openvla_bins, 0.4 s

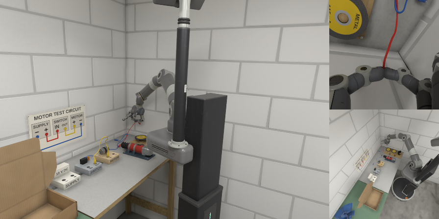R -259 104 1932, -24 76 60, -94 -34 5, 0, tips 0 -11 159, 30 103 173, 0 7 162, -30 95 176. Base. Camera 1561, 3 -98 -22

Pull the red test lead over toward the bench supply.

125 125 123 128 128 129 0 128 128 128 128 128 128 128 128 128 128 128 128 128 128 128
